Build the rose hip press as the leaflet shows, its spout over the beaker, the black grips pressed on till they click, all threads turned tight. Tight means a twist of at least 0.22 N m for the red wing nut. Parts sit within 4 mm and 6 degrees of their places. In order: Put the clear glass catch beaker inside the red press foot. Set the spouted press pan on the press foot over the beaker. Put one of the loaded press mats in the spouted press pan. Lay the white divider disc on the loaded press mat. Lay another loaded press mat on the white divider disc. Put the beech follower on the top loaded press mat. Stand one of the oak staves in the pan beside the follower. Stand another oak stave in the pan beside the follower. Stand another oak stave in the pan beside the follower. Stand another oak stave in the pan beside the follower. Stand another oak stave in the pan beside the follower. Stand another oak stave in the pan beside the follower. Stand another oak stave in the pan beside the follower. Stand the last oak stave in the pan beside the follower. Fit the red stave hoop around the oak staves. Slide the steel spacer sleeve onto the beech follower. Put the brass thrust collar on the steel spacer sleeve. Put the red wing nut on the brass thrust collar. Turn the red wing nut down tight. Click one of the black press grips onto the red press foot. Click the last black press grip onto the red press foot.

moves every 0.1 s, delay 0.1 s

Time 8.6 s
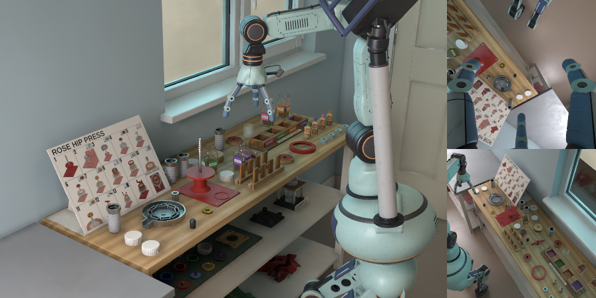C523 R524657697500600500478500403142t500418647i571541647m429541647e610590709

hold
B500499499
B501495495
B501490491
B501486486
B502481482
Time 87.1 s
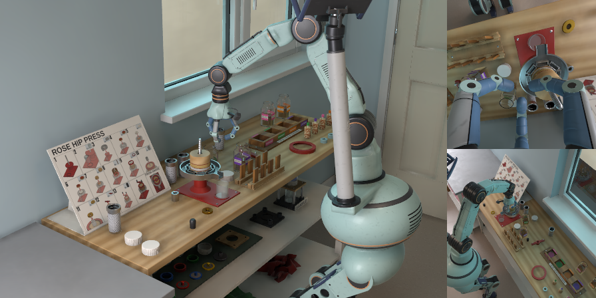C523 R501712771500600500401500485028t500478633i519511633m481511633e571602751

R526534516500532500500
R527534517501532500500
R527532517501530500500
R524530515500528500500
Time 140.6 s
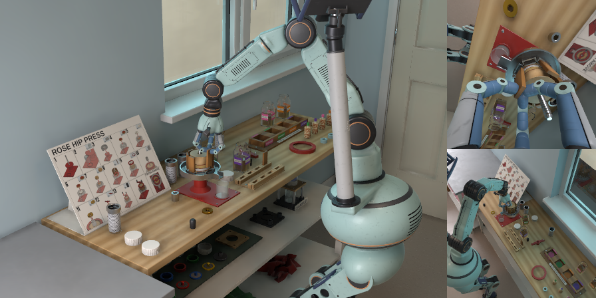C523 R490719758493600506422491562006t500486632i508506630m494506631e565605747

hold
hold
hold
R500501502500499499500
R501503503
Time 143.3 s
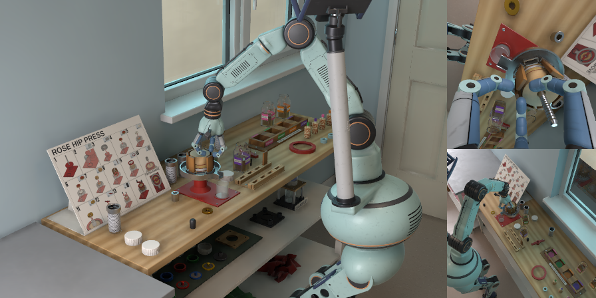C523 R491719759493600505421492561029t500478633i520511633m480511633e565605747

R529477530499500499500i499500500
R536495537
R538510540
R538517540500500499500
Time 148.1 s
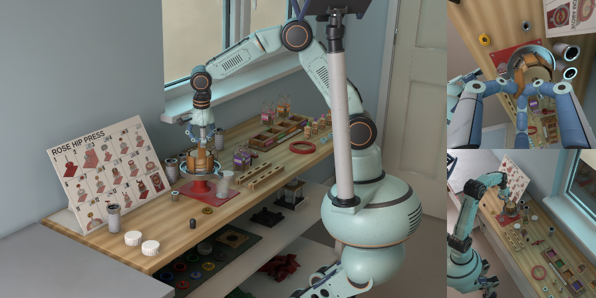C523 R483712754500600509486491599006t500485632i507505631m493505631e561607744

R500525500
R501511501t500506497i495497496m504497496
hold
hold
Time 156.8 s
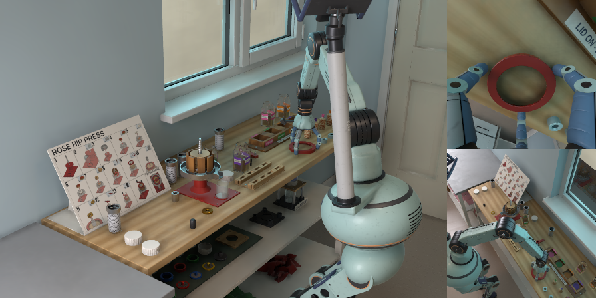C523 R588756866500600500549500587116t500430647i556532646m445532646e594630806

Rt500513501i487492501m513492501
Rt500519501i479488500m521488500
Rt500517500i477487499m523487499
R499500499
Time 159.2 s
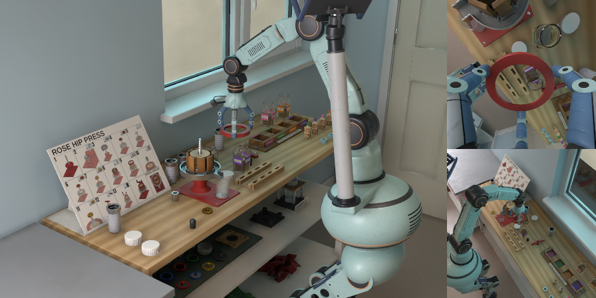C523 R514710795501600500509500600107t500436647i553531647m448530647e577601757

R456478460500494500500
R456479459499493500500
R456486460499493501500
R458496461499493501500
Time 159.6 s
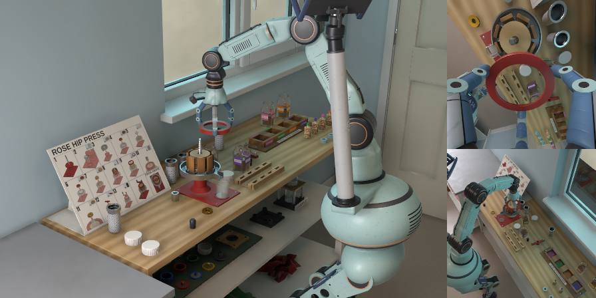C523 R492699775500600500498500600107t500436647i553530647m448530647e571603752

R471520473499495500500
R485541487
R494543496500499501500
R499533500
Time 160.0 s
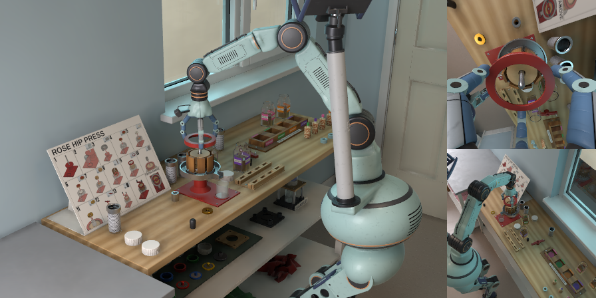C523 R482710765501600500492500600107t500436647i553530647m449530647e560609750

R501517500
hold
R501500500
hold
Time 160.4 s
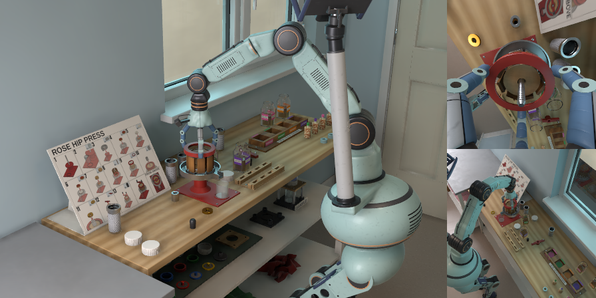C523 R481716765500600500491500600107t500436647i553530647m449530647e557612750

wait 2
R500501501
R500502503
R500503503
R500504502
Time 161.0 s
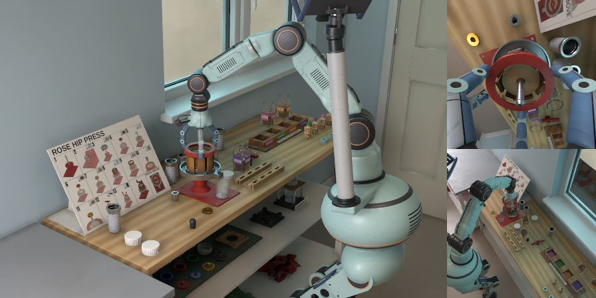C523 R482717766500600500492500600107t500436647i553530647m449530647e557612751

R500505501
R500506500
R500505500
R500505500
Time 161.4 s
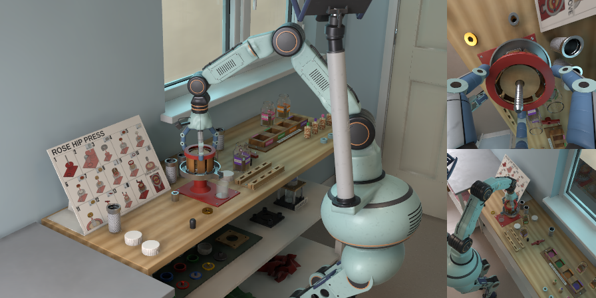C523 R482719766500600500492500600107t500436647i553530647m449530647e556613751

R500505500
R500505500
R500504500i477489499m520488499
R500503500
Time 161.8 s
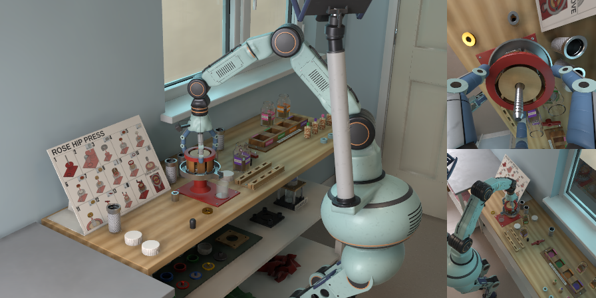C523 R482722766500600500492500600107t500436647i553530647m448530647e555614751

R500500500
hold
hold
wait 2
R500500500
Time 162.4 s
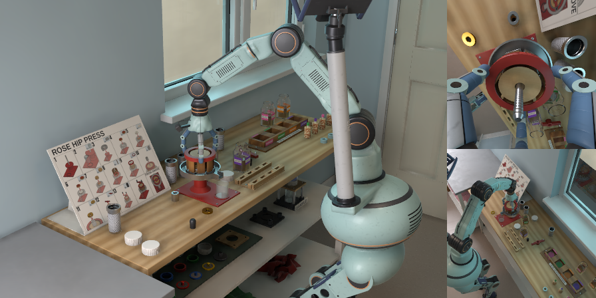C523 R482722766500600500491500600108t500435647i553531647m448530647e555614751

hold
Rt500510501i486492500m514493500
Rt500502500i497498500m503498500
Rt500498500i501501500m499501500
Rt500497500i503502500m497502500
Rt500495500i505503500m495503500
Ri505503500m494503500
Rt500499500i503502500m496502500
Rt500501500i501500500
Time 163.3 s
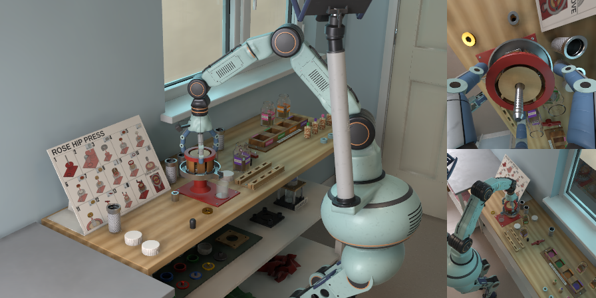C523 R482722766500600500492500600120t500430647i558534647m442533647e555614751

R500498500
R500490500t500501500
R500483500
R501480500
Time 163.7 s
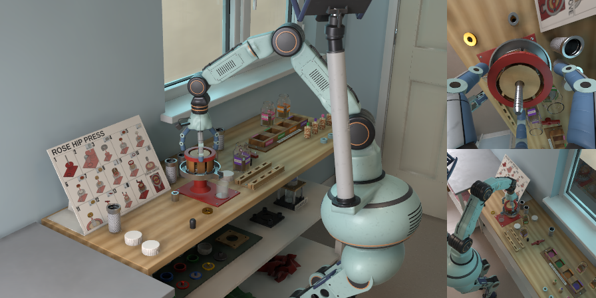C523 R482720766500600500492500600120t500431647i559534647m441534647e556613751

R500483500
R500490500
hold
hold
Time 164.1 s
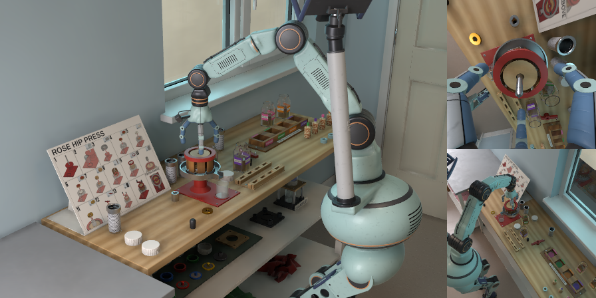C523 R482713766500600500491500600120t500432647i559534647m441534647e558611751

R499488499500502500500t500502500i499499500m501500500
R496475496500505500500t500512500i490494500m509495500
R488468488500511500500
R479469480500516500500t500509500i490495500m509495500
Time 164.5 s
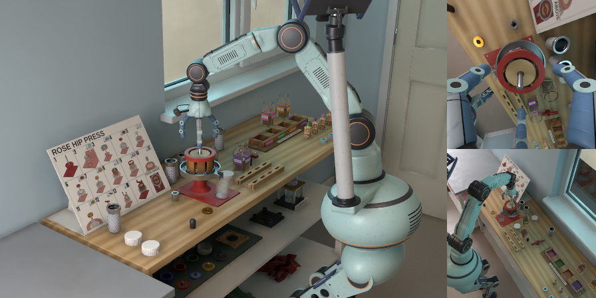C523 R481708765500600500495500600115t500435647i557532647m443533647e559610750

R470484472500520500500t500505500i490495500m509495500
R465503467500523500500i490494500m510494500
R466522469500523500500t500504500i490494499m510494500
R472536474500520500500t500507500i490494494m510494496
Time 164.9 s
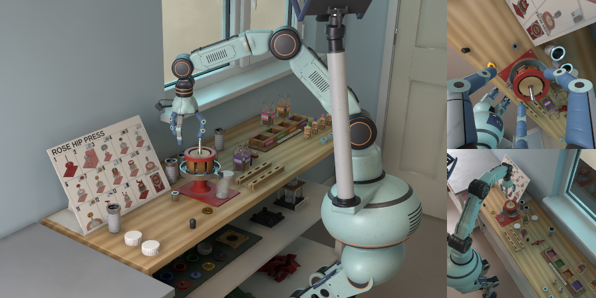C523 R467702752500600500529500596087t500445647i542525647m456525647e553614746

R481546482500516500500t500508500i490494490m510494491
R489551490500513501500t500509498i489494487m510494488
R494551496500509501500t500512492i491495491m510494489
R498547499500507501500t500512489i497498495m504498494
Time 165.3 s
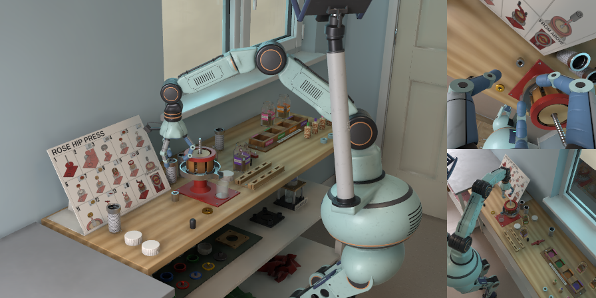C523 R460719745501600500549499587063t500453646i530518637m468518639e541626742

R500538500500505501500t500512488i498499498m503498497
R501527500500503501500t500508496i497498499m501500500
R501514500500502500500t500503502i493496497m505497497
Rt500497503i500500501m501499500
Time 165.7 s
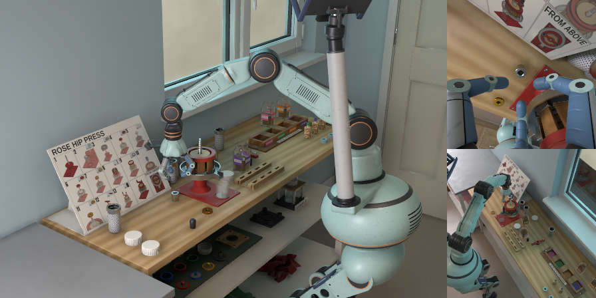C523 R460737745500600500556500583044t500469635i525514632m474515633e536633743

Rt500501497i502501501
Ri499500500m502499500
R500502500t500503496i501501500m499501500
R500513499
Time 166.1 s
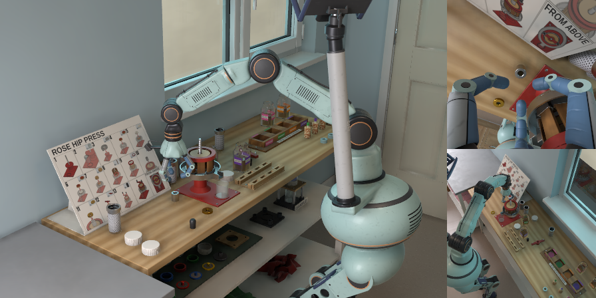C523 R460737745500600500556499583042t500469634i524514632m475514632e536633743

R500526498
R500533499
R500533500
R500530500
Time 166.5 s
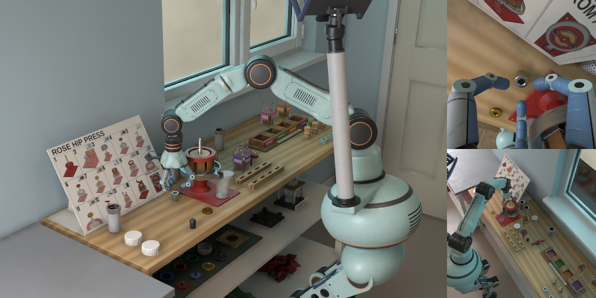C523 R460749744501600500556499583042t500470633i525515632m474515632e533638743

R500524500
R500514500
hold
hold
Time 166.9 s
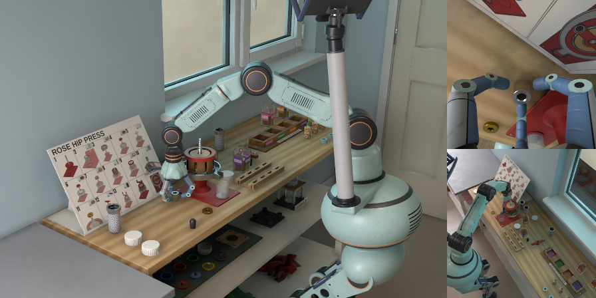C523 R460757744500600500556499583042t500470633i525515632m474515632e530644743

hold
Rt500506500i496497500m504498500
hold
Rm504498500
Rt500503500i496498500m504498500
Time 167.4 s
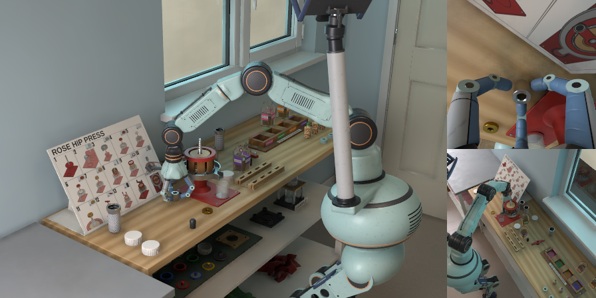C523 R460757744500600500556499583036t500475633i522513632m477514632e530644743

Rt500503500i496498500m504497500
Ri496498500m504497500
Rt500503500i496498500m504497500
Rt500503500i496498500m504498500
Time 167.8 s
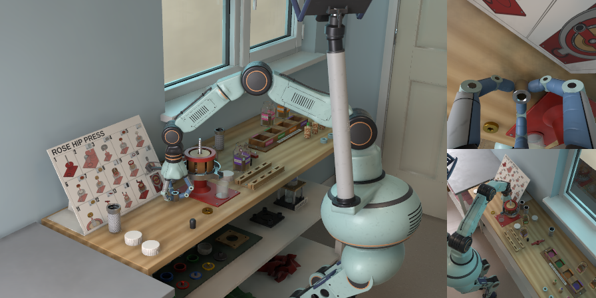C523 R460757744500600500556499583026t500479633i518510632m481511633e530644743

Rt500504500i501500500m500501500
Rt500500498i498499498m503499498
Rt500502497i494497496m506496496
Rt500504496i490494494m510494494
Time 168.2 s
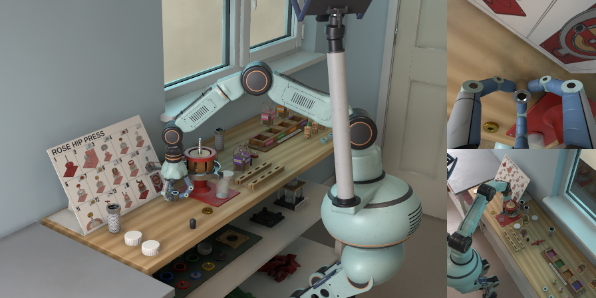C523 R460757744500600500556499583025t500480633i518510632m482511633e530644743

R500494500t500505497
R500483500i492496495m508496495
R500470500
R500458500
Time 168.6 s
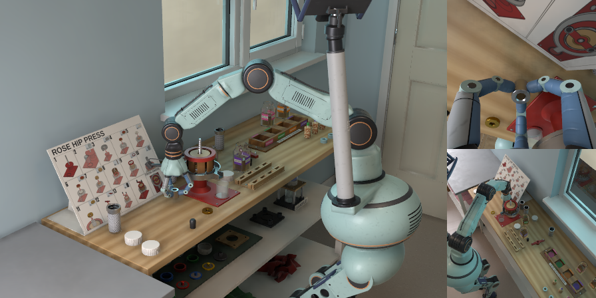C523 R460752744500600500556500583022t500480632i516509632m483509632e531642743

R502450501500501500500
R504445503500502500500
R508445507
R513447513500502500500
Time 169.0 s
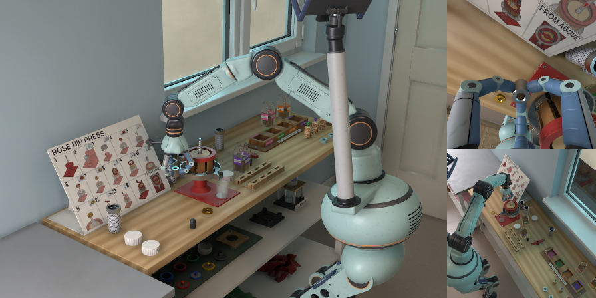C523 R461730745500600500558500582022t500480632i516509632m483509632e538630743

R520451519
R525456524499502499500
R529463528499503499500
R531470529500503499500
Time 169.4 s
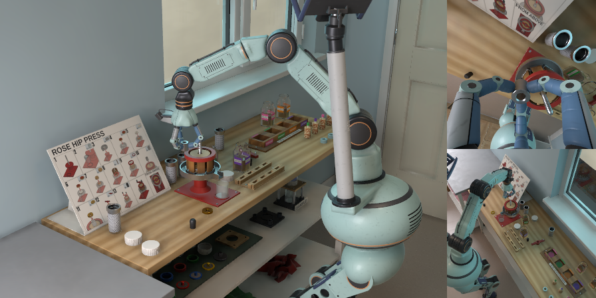C523 R470709754500600500560501580022t500480632i516509632m483509632e550617746

R528481526501502499500
R521494519500502500500
R512501512
R505501505
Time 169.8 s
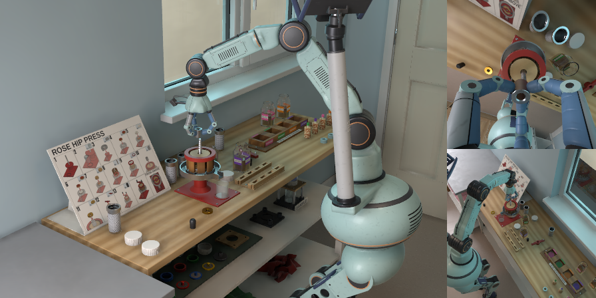C523 R480703764499600500563501578022t500480632i516509632m483509632e560609749

R501501501501500499500
hold
hold
R499502501500500498500
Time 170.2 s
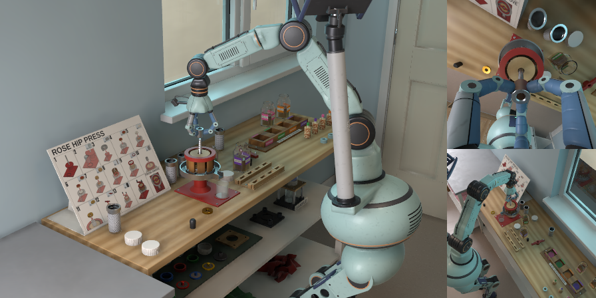C523 R482703765500600500563500578022t500480632i516509632m483509632e561608750

R498504501499500497500
R498506501
R500506500500500499500
R501507500
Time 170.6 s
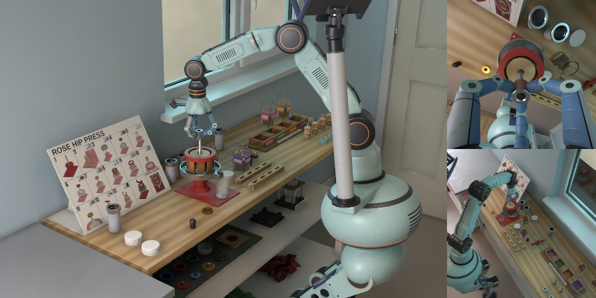C523 R481705766503600499563499578022t500480632i516509632m483509632e559610750

R500510500m507495495
R499519500
R499526500
R499527501
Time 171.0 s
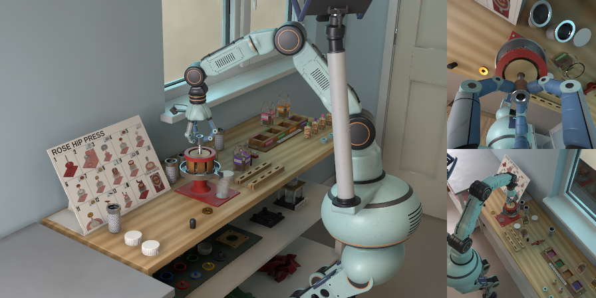C523 R481712765503600500563498578022t500480632i515509631m482509632e557612750

R499523501
R499513500
R499504500
hold
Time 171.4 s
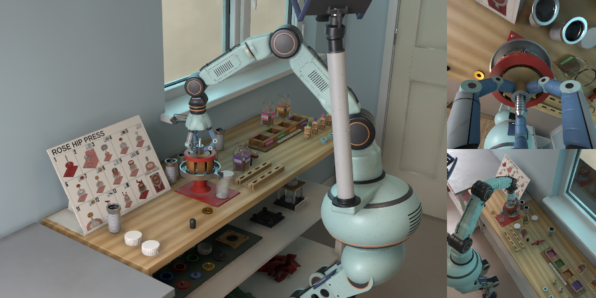C523 R481720765503600500563498578022t500480632i515509631m482508632e554615751

hold
Rt500502499i497498498m505498497
Rt500500501i499500500m501500500
Rt500498500i502501500m498501500
Rt500496500i504502500m497502500
Rt500490500i511506500m492505500
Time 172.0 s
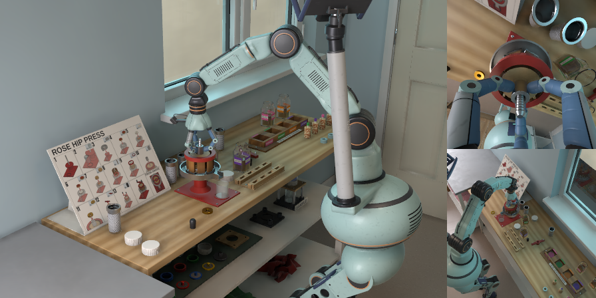C523 R481720765503600500563498578025t500479632i516510631m481509632e554615751

Rt500490500i510505501m491506500
R500500500t500494500m494505500
Rt500498500m498503500
R500492500
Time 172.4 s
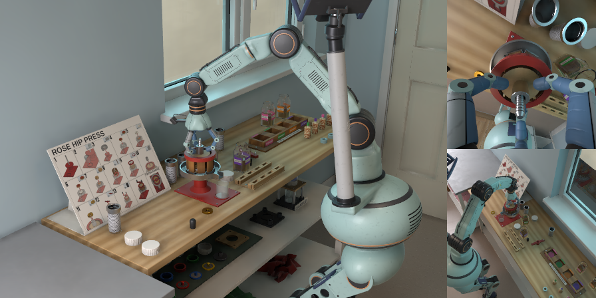C523 R481720765503600500563498578045t500469632i525515632m473515632e554615751

R500477499
R502465491500499501500
R505459477500498501500
R508469461500496500500
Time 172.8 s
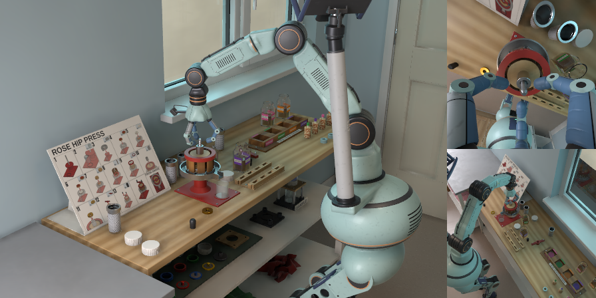C523 R481711764502600500562499578046t500469632i526515632m473516632e557611750

R510488448500495500500
R511508442500495500500
R511521443500495501500
R509532450499496501500
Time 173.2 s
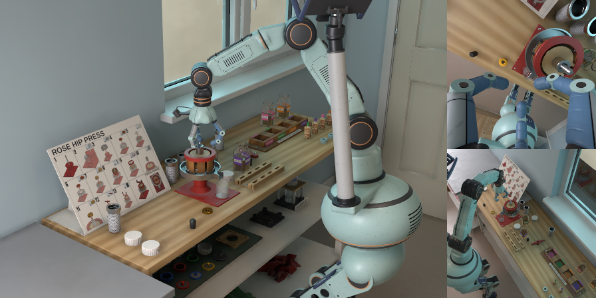C523 R486706740501600501556499583046t500469632i526515632m473516632e564605742

R507543460499496500500
R505554471499497500500
R502559484499497501500
R501560493
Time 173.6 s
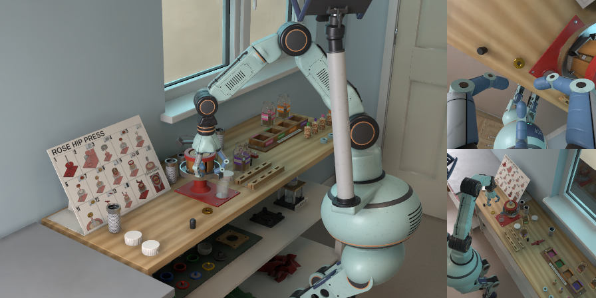C523 R489723725501600500552499585046t500469632i526515632m473516632e558609736

R500559498500498501500
R500552500
R500540500
R500524501
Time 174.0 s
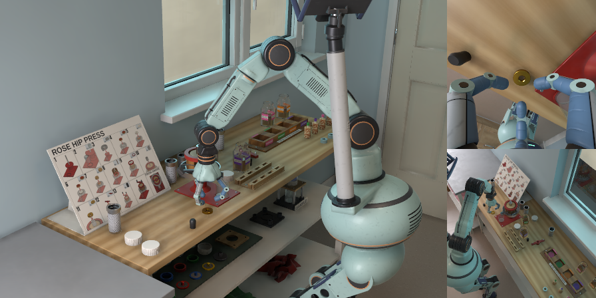C523 R490749723501600500550499587046t500469632i526515632m473516632e545620734

R500509501
hold
hold
R501507500
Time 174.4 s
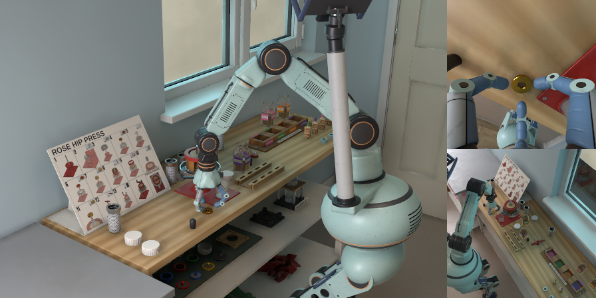C523 R490755723500600500550500587046t500469632i526515632m473516632e542624734

R502513500
R501514501
R500511501
R500506500
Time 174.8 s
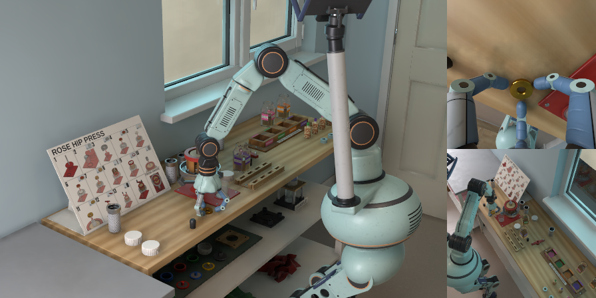C523 R490759723500600500550500587046t500469632i526515632m473516632e540626734

Rt500500501
Rm500500501
Ri501501501
hold
R500502500i501500502m500499502
R500501500
R500501500500499500500t500499502
Rt500499501i502501501
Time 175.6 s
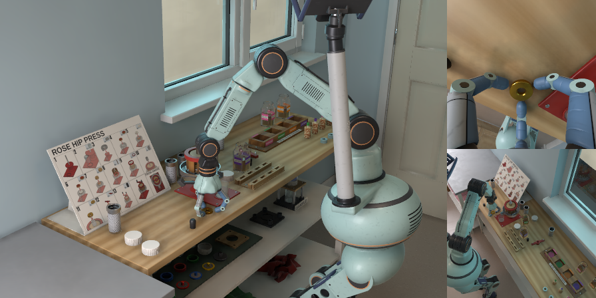C523 R490760723500600500550500587046t500469633i526515633m473516632e540627734

Ri502501501
hold
Rt500503500i496498500m505497500
hold
Ri496497500
Rt500506500i496497500m504498500
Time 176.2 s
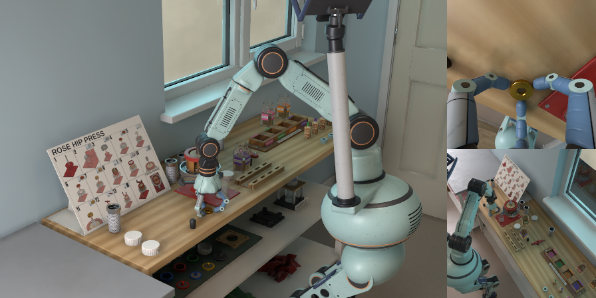C523 R490760723500600500549500587041t500471633i524514633m476514632e540626734

Ri496497500m504498500
Ri496498500m504498500
Rt500499499i498499499m502499499
Rt500502498i495497497m505497497
Rt500505497i491495495m508495495
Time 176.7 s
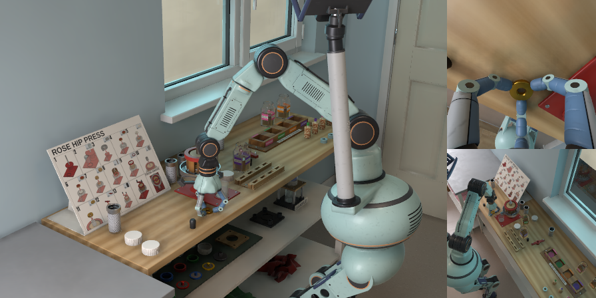C523 R490760723500600500549500587034t500475633i522512633m479512633e540626734

Rt500506497m509495495
R501498500m508496496
R501489500
R500477500500501500500
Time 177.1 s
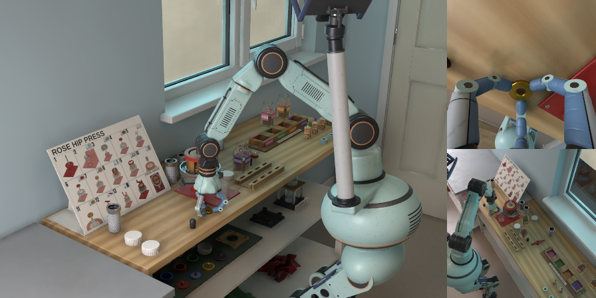C523 R490760723500600500549500587032t500475632i521511632m480511632e540626734

R500463500
R500452501500501500500
R500446504500502499500
R499444509500503499500
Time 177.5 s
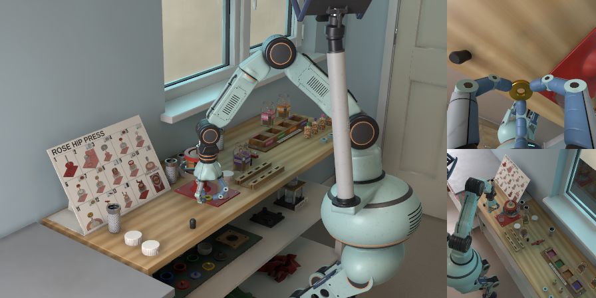C523 R490745723499600500550500587032t500475632i521511632m480511632e548617735

R496446518500503500500
R495450526500503500500
R494456534500504499500
R492460541500504499500
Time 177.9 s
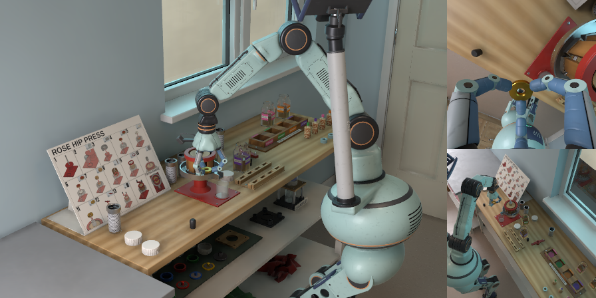C523 R489724729499600500553500585032t500475632i521511632m480511632e559608738

R491466545500504500500
R491470548500504500500
R491478548501504500500
R491487545501504500500
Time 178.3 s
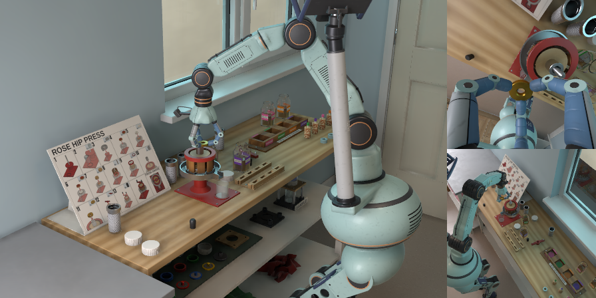C523 R485705750500600499559501581032t500475632i521511632m480511632e564606745

R493501533500503500500
R496512519500502500500
R498511507501501500500
hold
